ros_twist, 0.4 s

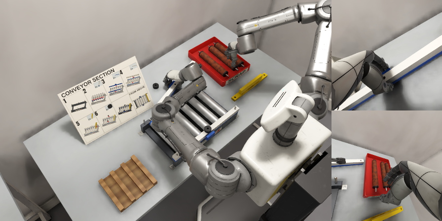R 560 -316 211, 0 0 -100, 84 -54 0, 39, tips 14 23 134, 25 79 136, 7 78 135, -11 79 131. L 742 -82 27, 6 2 -100, -94 -32 -7, 34, tips 14 -24 134, 25 -74 135, 7 -74 135, -11 -74 131. Base. Camera -102 595 1303, 47 -34 -82, -62 -79 -3

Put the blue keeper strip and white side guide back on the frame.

right_twist: {linear: {x: 0.000, y: 0.001, z: 0.001}, angular: {x: 0.00, y: 0.00, z: 0.00}}
right_gripper: {position: 0.039}
right_thumb: {thumb_x: 0.000, thumb_y: 0.000, thumb_z: 0.000}
right_index: {index_x: 0.000, index_y: 0.000, index_z: 0.000}
right_middle: {middle_x: 0.000, middle_y: 0.000, middle_z: 0.000}
right_ring: {ring_x: 0.000, ring_y: 0.000, ring_z: 0.000}
left_twist: {linear: {x: -0.002, y: -0.001, z: 0.034}, angular: {x: 0.00, y: 0.00, z: 0.00}}
left_gripper: {position: 0.019}
left_thumb: {thumb_x: 0.000, thumb_y: 0.000, thumb_z: 0.000}
left_index: {index_x: -0.002, index_y: 0.004, index_z: -0.002}
left_middle: {middle_x: 0.000, middle_y: 0.000, middle_z: 0.000}
left_ring: {ring_x: 0.000, ring_y: 0.003, ring_z: -0.001}
cmd_vel: {linear: {x: 0.000, y: 0.000}, angular: {z: 0.000}}
